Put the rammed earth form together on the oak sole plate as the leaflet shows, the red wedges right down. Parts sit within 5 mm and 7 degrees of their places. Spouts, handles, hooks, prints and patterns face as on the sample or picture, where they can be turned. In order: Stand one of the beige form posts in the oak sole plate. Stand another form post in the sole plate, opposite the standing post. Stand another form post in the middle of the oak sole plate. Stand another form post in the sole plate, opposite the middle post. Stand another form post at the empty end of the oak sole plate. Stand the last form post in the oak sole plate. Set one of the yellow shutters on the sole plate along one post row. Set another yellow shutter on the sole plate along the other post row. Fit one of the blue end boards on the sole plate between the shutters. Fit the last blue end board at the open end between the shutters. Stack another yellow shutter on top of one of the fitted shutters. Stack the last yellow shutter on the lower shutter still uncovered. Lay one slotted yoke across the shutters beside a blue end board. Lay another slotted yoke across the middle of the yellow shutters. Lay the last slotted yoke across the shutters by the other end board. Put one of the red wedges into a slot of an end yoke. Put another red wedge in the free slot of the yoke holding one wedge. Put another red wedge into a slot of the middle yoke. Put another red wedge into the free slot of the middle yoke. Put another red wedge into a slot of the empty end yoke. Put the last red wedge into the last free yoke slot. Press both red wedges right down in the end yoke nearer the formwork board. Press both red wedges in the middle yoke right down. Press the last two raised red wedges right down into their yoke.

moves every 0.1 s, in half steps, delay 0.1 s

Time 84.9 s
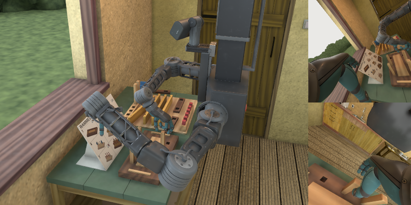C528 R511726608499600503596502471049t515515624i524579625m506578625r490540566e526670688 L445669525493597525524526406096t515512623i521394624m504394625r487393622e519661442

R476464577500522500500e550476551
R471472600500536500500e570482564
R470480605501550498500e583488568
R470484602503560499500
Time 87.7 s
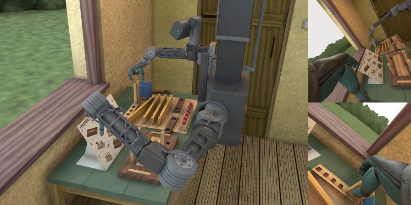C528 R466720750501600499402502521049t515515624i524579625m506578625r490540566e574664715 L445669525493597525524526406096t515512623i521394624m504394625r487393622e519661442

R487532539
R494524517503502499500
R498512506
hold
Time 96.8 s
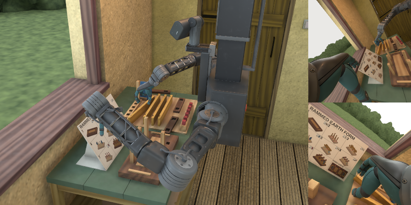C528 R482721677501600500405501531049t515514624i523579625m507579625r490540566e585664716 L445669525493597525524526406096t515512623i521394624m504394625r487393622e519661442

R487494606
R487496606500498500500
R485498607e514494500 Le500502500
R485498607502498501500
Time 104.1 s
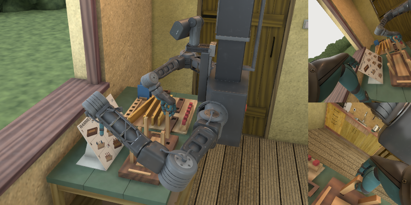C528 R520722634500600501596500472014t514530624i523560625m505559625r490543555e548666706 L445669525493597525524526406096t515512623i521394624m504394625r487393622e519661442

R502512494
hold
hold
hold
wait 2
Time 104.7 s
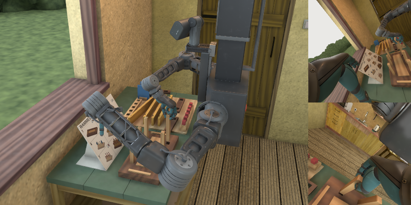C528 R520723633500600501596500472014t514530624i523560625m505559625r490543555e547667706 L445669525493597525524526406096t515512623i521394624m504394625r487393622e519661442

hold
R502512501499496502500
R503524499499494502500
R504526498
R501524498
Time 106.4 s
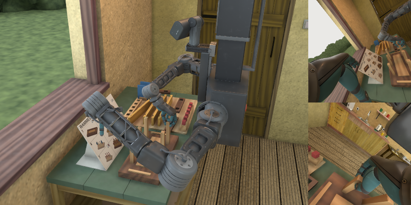C528 R520735633500600500597501475017t514529624i523561625m505560626r490543555e547672705 L445669525493597525524526406096t515512623i521394624m504394625r487393622e519661442

Rt500497500i500504500m500504500
Rt500496500i500507500m500508500r500499503
Rt501496500m500507500r500498506
Rt501499500m501504500r500497506
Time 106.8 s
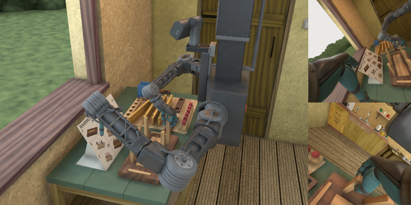C528 R520735633500600500597500475028t514524624i523567625m505568626r490541560e547672705 L445669525493597525524526406096t515512623i521394624m504394625r487393622e519661442

Rr500499506
R500486500r500500505
R500462500
R496450509e509474508
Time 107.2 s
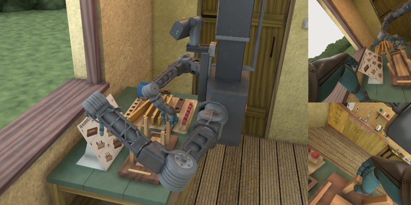C528 R520732633500600500597500475028t515525624i523568625m506568626r490540565e547671705 L445669525493597525524526406096t515512623i521394624m504394625r487393622e519661442

R491454525500502500500
R483468549500516500500
R473484571497536501500
R470498583497552501500
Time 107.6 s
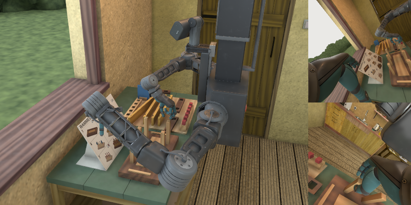C528 R516725642499600500593501463028t515525624i523568625m506568626r490541566e555667710 L445669525493597525524526406096t515512623i521394624m504394625r487393622e519662442

R471502579498562499500
R474504569498566499500e571498522
R475506567497566501500e567494517
R475506567497566501500e565498513
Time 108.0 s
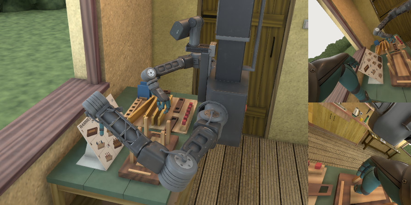C528 R510726657499600498566499425028t515525624i523568625m506568626r490541566e570667714 L445669525493597525524526407096t515512623i521394624m504394625r487393622e519661442

R475508565497566501500e560500510
R476508563497566501500
R477510566498566499500
R477510566497566498500
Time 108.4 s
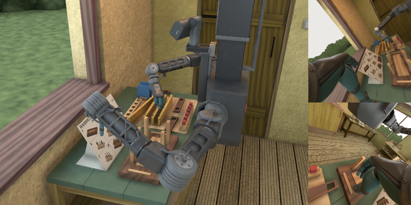C528 R505727671498600497522497403028t515525624i523568625m506568626r490541566e582667716 L445669525493597525524526406096t515512623i521394624m504394625r487393622e519661442

R477510566497566498500
R477510566496566500500
R477512566496566500500
R476514563497566498500
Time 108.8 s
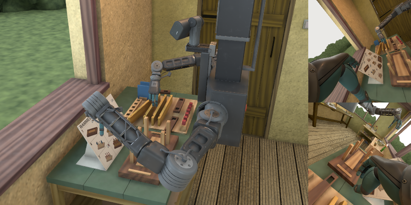C528 R499730686498600494468494406028t515525624i523568625m506568626r490541566e591668716 L445669525493597525524526406096t515512623i521394624m504394625r487393622e519661442

R476514563497566498500
R476514563497566498500
R477516566497566498500
R478518564497566498500
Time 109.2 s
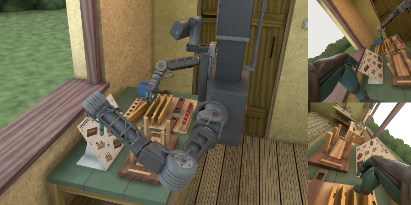C528 R494733698498600493431493428028t515525624i523568625m506568626r490541566e597668716 L445669525493597525524526406096t515512623i521394624m504394625r487393622e519661442

R477518561497566498500
R477518561497566498500
R476520563495566497500
R477522561495566497500
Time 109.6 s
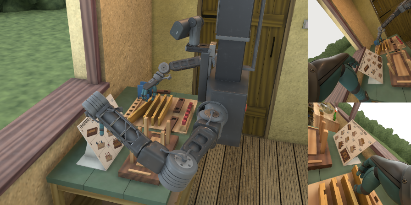C528 R488738713496600491404494474028t515525624i523568625m506568626r490541566e599668716 L445669525493597525524526406096t515512623i521394624m504394625r487393622e519661442

R478524560496566495500
R478528560494566494500
R475532560494566494500
R475540560496560495500e463504505
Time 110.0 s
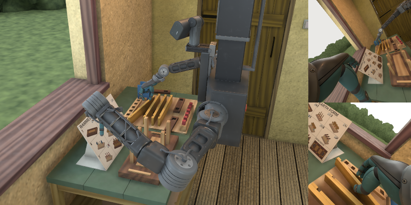C528 R484743724496599489401498516028t515525624i523568625m506568626r490541566e595669716 L445669525493597525524526406096t515512623i521394624m504394625r487393622e519661442

R476550559497550498500e455506504
R481550547498534499500e458508502
R490544530499518497500
R496528514
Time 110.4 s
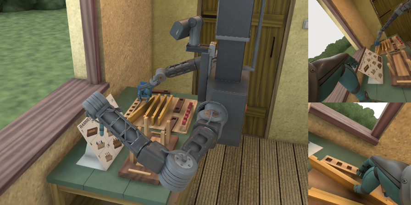C528 R480753734495599488409501542028t515525624i523568625m506568626r490541566e587670716 L445669525493597525524526406096t515512623i521394624m504394625r487393622e519661442

R498512503500502500500
hold
hold
hold
R500500500
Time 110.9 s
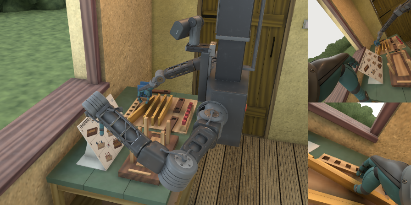C528 R479754734495599488409501542028t515525624i523568625m506568626r490541566e587671716 L445669525493597525524526406096t515512623i521394624m504394625r487393622e519661442

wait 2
R502518501
R502536501
R502540501
R500530500
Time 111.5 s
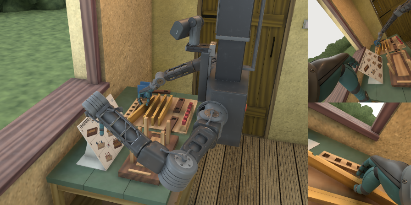C528 R480760735495599488409501542028t515525624i523568625m506568626r490541566e585672716 L445669525493597525524526406096t515512623i521394624m504394625r487393622e519661442

R500516500
R500506500
hold
hold
Rt500505500i500496500m500494500
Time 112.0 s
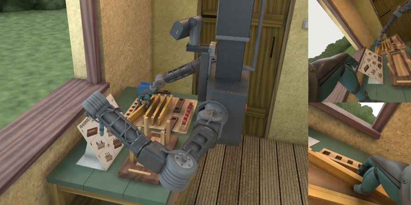C528 R480762734495599488409501542027t515525624i523568625m506568626r490541566e584673716 L445669525493597525524526406096t515512623i521394624m504394625r487393622e519661442

hold
Ri500496500m500494499
Rt500504500i500496500m500494499
Ri500496500m500495500
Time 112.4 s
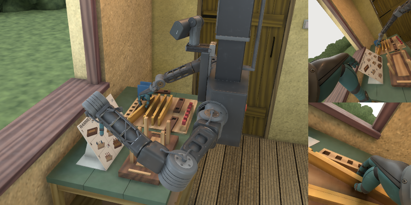C528 R480762734495599488409501542016t515531624i523563625m506561625r490541566e584673716 L445669525493597525524526406096t515512623i521394624m504394625r487393622e519661442

Rt500504500i500496500m500495500
Rt500499500i500496500m500501500
Ri500495500
Rt501507498i500498499m500495498
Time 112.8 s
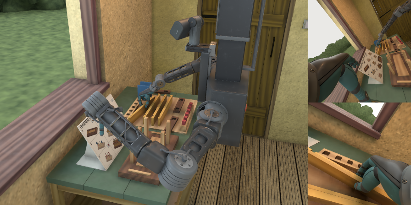C528 R480762735495599488409501542015t515530625i524559626m506560626r490541566e584673716 L445669525493597525524526406096t515512623i521394624m504394625r487393622e519661442

Rt502520494i499494497m499490496r500500498
Rt503529489i498489495m499486494r500500497
Rt503530487i498487495m499485493r500500497
Rt503529488r500500497
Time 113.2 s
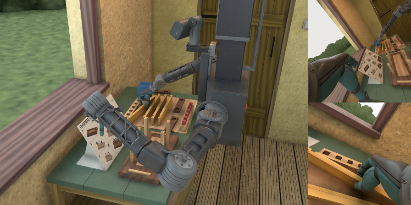C528 R480762735495599488409501542010t515534624i524559625m507558625r490541563e584673716 L445669525493597525524526406096t515512623i521394624m504394625r487393622e519661442

Ri497487495r500500497
Rr500500497
Rr500501497
R500498500
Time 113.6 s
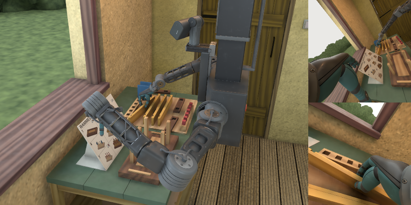C528 R480762734495599488409501542010t515533624i523559625m507558625r490541559e584673716 L445669525493597525524526406096t515512623i521394624m504394625r487393622e519661442

R499488502493500503500r500501497
R501474503488500507500
R501460506488500507500
R501454503490500505500r500501499
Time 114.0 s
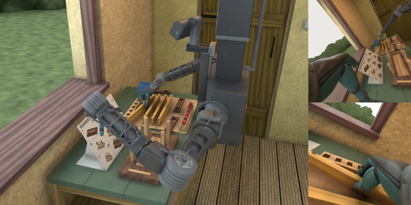C528 R480756735492598481409500542010t515533624i523559625m507558625r490542556e586672716 L445669525493597525524526406096t515512623i521394624m504394625r487393622e519661442

R498458499
R500468500
R500482500
hold
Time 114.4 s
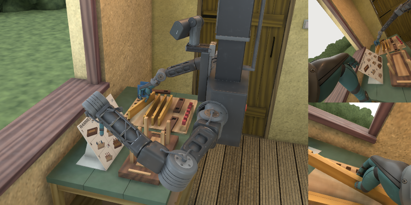C528 R480751735491598480409501542010t515533624i523559625m507558625r490543556e589671716 L445669525493597525524526406096t515512623i521394624m504394625r487393622e519661442

hold
hold
hold
R500474500
R499446497
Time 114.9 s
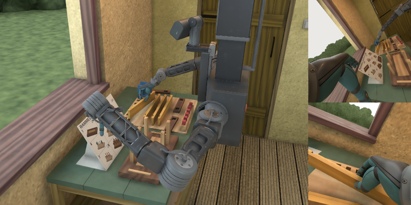C528 R480749734491598480409501542010t515533624i523559625m507558625r490543556e589670716 L445669525493597525524526406096t515512623i521394624m504394625r487393622e519661442

R498422484500492500500
R498416466498478499500
R500420445498460499500
R500432433497446501500
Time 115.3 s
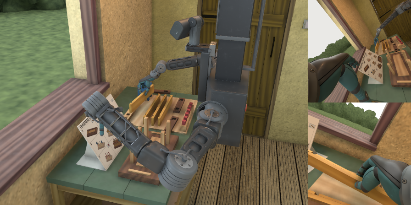C528 R480733728495598479404501528010t515533624i523559625m507558625r490543556e593668716 L445669525493597525524526406096t515512623i521394624m504394625r487393622e519661442

R499444428497438501500
R497454427498436499500
R497462424498434499500
R498468422497434501500e463492502 Le500502500
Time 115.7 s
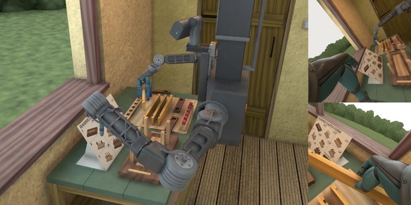C528 R480723712505597478402501482010t515533624i523559625m507558625r490543556e590667716 L445669525493597525524526406096t515512623i521394624m504394625r487393622e519661442

R499474421497434501500
R497474420497434501500
R498478418497434501500
R498480418497434501500t503528488i498488495m498484492
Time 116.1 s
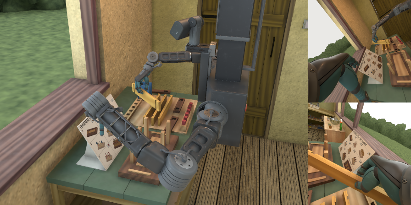C528 R481717695514597481421500438010t515533624i523559625m507558625r490543556e580666716 L445669525493597525524526406096t515512623i521394624m504394625r487393622e519662442

R498482418500434500500
R498484418500436500500
R499486416497436501500e432494487
R499488416497434501500
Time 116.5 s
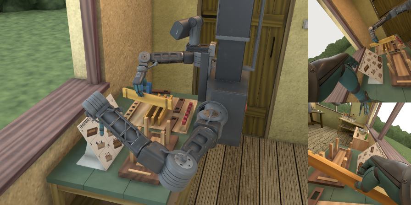C528 R481714678521597489459499409010t515533624i523559625m508558625r490543556e567666714 L445669525493597525524526406096t515512623i521394624m504394625r487393622e519662442

R499486416497434501500
R500488415497436501500
R502490416499436502500
R502492416499436502500e423492465
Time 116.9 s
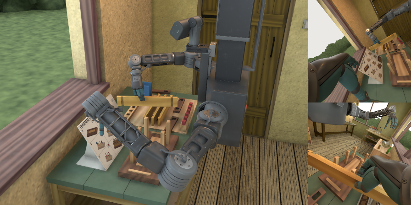C528 R482712661523597499506497400010t516533624i523559625m508558625r490543556e552666708 L445669525493597525524526406096t515512623i521394624m504394625r487393622e519662442

R500494415499436502500
R500494415499434502500
R502496416499434502500
R502496416499436502500
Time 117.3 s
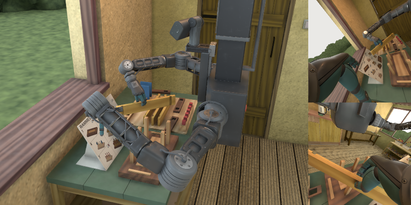C528 R483711641519598509557497418010t516533624i523559625m508558625r490543556e536666698 L445669525493597525524526406096t515512623i521394624m504394625r487393622e519662442

R504496417499436502500e432494439
R503498414499436502500e434492433
R504500410499436502500e436482425 Le500500500
R503504407499440502500e441472419
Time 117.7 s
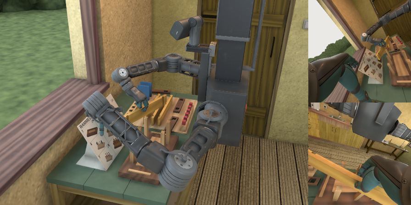C528 R483711625512598515585497448010t516533624i523559625m508558625r490543556e522664684 L445669525493597525524526406096t515512623i521394624m504394625r487393622e519662442

R504504410499452502500e450474423 Le502498501
R504508417499468502500e462476433
R502510437499482502500e475484450
R500512460e486496470
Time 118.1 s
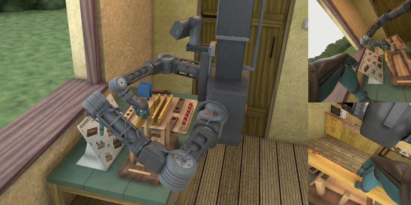C528 R484712608507598517596498473010t515533624i523558625m508558625r490543556e514659669 L445669525493597525524526406096t515512623i521394624m504394625r487393622e519661442

R500506481t502528488i499489496m497483491
R499500494500500500500
hold
hold
